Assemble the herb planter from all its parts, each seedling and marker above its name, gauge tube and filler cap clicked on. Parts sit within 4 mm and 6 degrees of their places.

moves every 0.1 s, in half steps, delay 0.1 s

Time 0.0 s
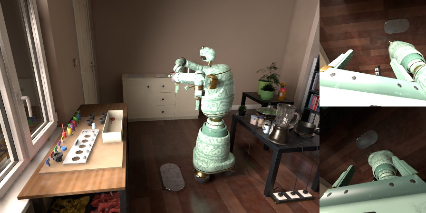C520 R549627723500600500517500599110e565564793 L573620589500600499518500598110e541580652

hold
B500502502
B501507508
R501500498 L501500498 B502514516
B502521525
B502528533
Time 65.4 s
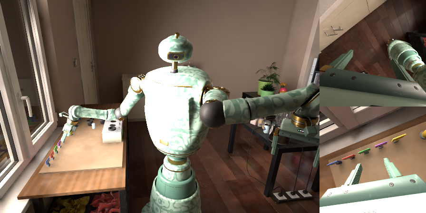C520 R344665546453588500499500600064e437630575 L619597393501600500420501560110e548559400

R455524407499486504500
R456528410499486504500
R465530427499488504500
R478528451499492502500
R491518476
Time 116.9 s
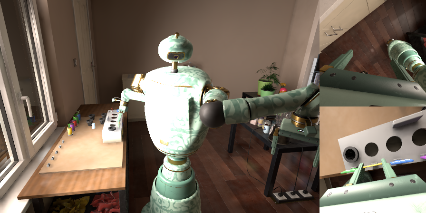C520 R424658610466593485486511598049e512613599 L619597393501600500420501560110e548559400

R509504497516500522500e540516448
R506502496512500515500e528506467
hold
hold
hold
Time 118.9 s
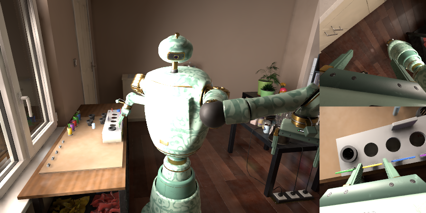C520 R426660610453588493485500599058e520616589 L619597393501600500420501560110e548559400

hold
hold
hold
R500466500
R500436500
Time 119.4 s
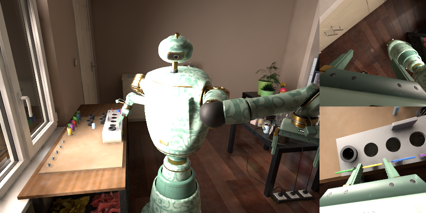C520 R426660610453588493485500599058e520616589 L619597393501600500420501560110e548559400

R500434500
R500448500e506472521
R500470500
R500490500
hold
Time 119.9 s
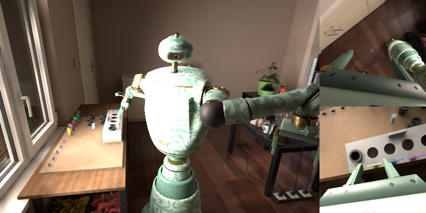C520 R426647609453588493485500599058e521608596 L619597393501600500420501560110e548559400

hold
B500499499
B496495492
B489487478
B482479465
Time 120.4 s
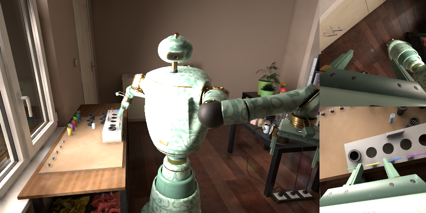C520 R427646613452588494487499599058e522608597 L616597393501600500421500561110e547558401

B478474457
B478473456
B480476461
B486483472
B493492486
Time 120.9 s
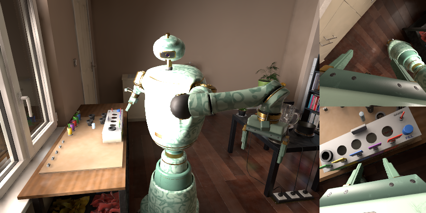C520 R438647646452588501502500600058e529608615 L592597400501600500431501573110e525559417

hold
hold
hold
hold
hold
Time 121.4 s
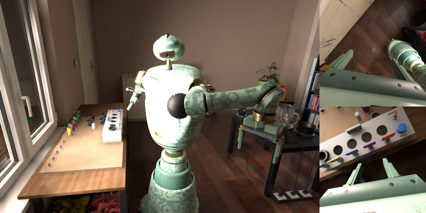C520 R440646648452588502503500600058e531608617 L590597400501600500432501573110e522559420

hold
hold
B498496499
B494489496
B488480492
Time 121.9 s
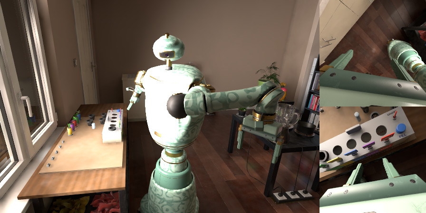C520 R440646649452588502503500600058e531608618 L590597401501600500432501574110e522559420

B484473489
B481468488
B479465487
B479464486
B482468487
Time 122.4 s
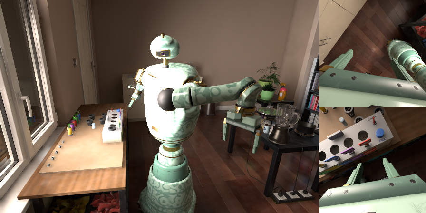C520 R441646672452588504508500600058e530608635 L580597418501600500436501576110e513559438

B484473489
B488480493
B493488496
hold
hold
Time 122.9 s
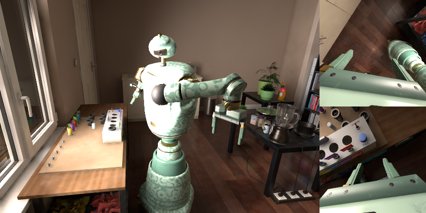C520 R442647688452588505511500599058e530608650 L573597430501600499438501578110e506559453

hold
hold
hold
hold
hold
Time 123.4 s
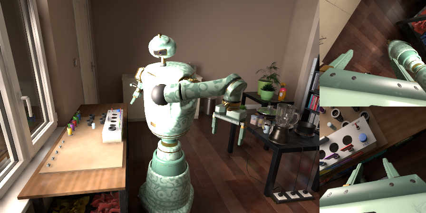C520 R442646687452588505511500599058e530608650 L573597429501600500438501578110e506559453

hold
hold
R475494486499498497500e486506516
R451490469500496494500e462520532
R432496457499496489500e446520549
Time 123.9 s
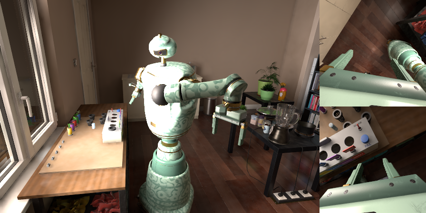C520 R438646685454588505510500600058e529608651 L573597429501600500438501578110e506559453

R420504448498494487500e433508568
R416510447499492485500e420500577
R416514447499492485497e408500573
R418514448498492487500
R418516448498494487500
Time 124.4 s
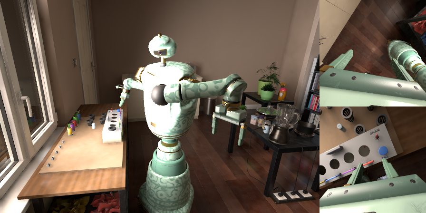C520 R416648671465594501503500600055e509611668 L573597429501600500438501578110e506559453

R418518448501494485500e386496546
R418520448501492485496
R418522448498492487500
R420526448498492487500
R421528451500492487500
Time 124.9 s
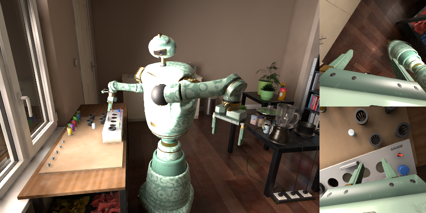C520 R394654656479598499497500600051e477609680 L573597429501600500438501578110e506558453

R421530451500492487500e384488489
R424534450500492487500e387490477
R423540451500494487500e390486470
R428550455500494487500e397490460
R437556460500492487500e412504448
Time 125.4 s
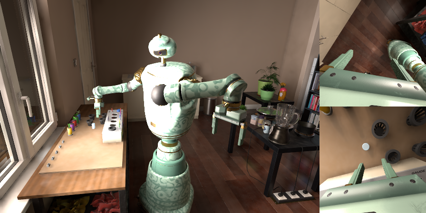C520 R373664643492600500490499600051e445604676 L573597429501600500438501578110e506559453

R454554472499494489500
R476548484498496493500
R493530489
R500510494498498499500
hold
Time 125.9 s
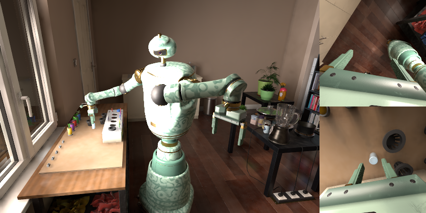C520 R365676638500600500486500599051e430607665 L573597429501600500438501578110e506559453

hold
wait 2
R497524503499500502497
R496546505499500502495
R499548504
R499536502
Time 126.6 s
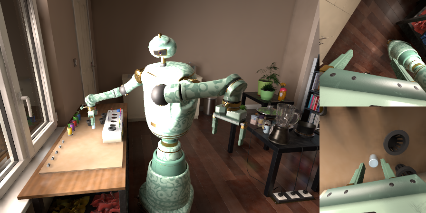C520 R364681638500600500486500599046e431610663 L573597429501600500438501578110e506559453

R500518500
R502506501
hold
R500500500500500500471
hold
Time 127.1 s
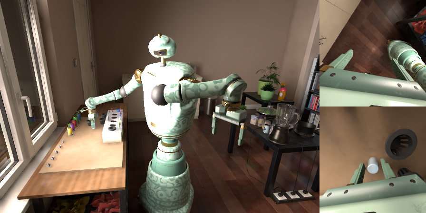C520 R364686638500600500486500599046e431613661 L573597429501600500438501578110e506558453

hold
hold
hold
hold
R500480500
R503460503
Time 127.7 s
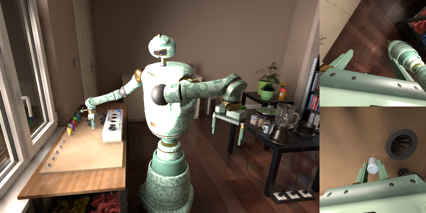C520 R364686638500600500486500599026e431613661 L573597429501600500438501578110e506559453

R512444515
R520434528
R530432542e530456550
R540436551e543466548
R546442557e551478542
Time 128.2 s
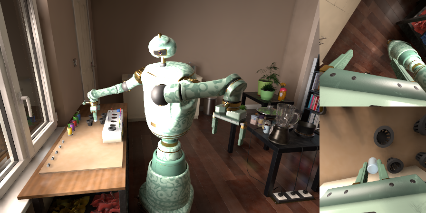C520 R369669645499600500486500599026e435603671 L573597429501600500438501578110e506558453

R549446563
R549452567
R549456567501500498500
R553458570
R555462571
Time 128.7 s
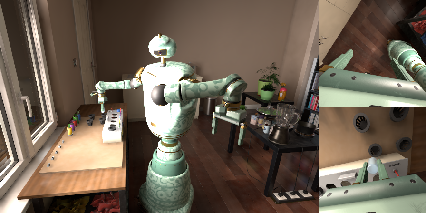C520 R382655662499600500485500599026e450600681 L573597429501600500438501578110e506559453

R556470573
R554480573
R542500558e546512501
R529516539e527520494
R515514520
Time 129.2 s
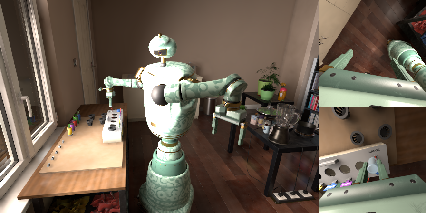C520 R395651680499600500486500599026e466600684 L573597429501600500438501578110e506558453

hold
hold
R501508503
R503518503
R504524501501500504500
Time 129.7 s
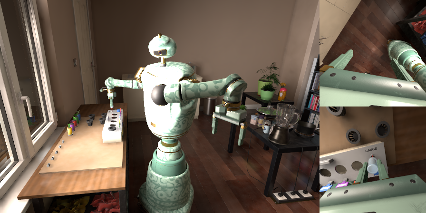C520 R396653682500600500486500599026e468602683 L573597429501600500438501578110e506559453

R504528501498500512500
R506528502497500522500
R508528503498500527500
R506520500498500518500
R503512499
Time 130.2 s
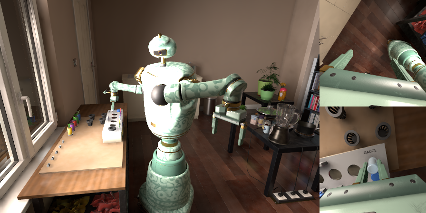C520 R397661682484599498486500599026e477612678 L573597429501600500438501578110e506559453

R496506499
R494502500
R494500500
R496500499
R497502501502500494500
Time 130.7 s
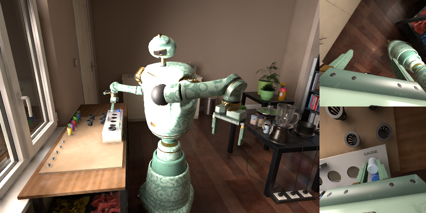C520 R396662682483599498486500599026e477614676 L573597429501600500438501578110e506559453

R497504501502500488500
R498504499502500480500e464480513
R500502500504500476500
R502500501502500482500
hold
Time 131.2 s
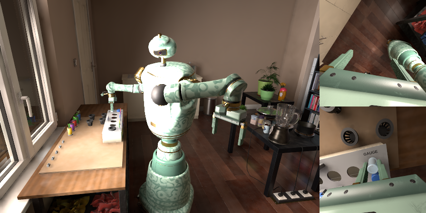C520 R396663682499600500486500599026e470610679 L573597429501600500438501578110e506558453

hold
hold
hold
R500508500
R500514500
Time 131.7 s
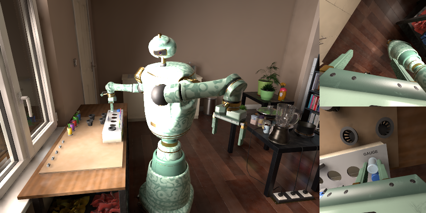C520 R396663682500600500485500599026e468609680 L573597429501600500438501578110e506559453

R500520500
R500524500
R502526501
R501528503
hold
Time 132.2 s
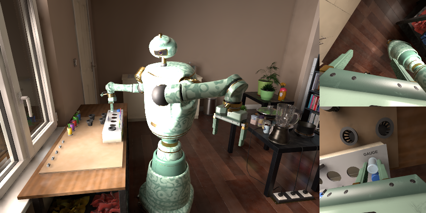C520 R396663682500600500485499599026e468609680 L574597428501600500438500578110e506559453

R502524501
R502516501
R500506500
R500500500
R500494500
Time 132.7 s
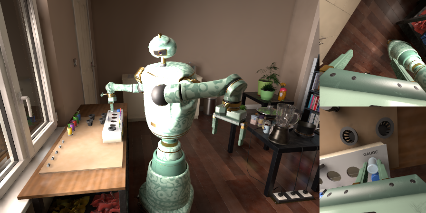C520 R396663682500600500485500599026e468609680 L573597429501600500438501578110e506559453

hold
hold
hold
R502500501
R502502501501500498520
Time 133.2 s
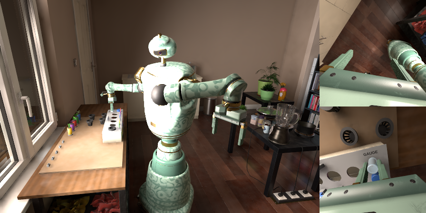C520 R396663682500600500485499599026e468608680 L573597429501600500438501578110e506558453

hold
hold
R500500500498500499500
hold
hold
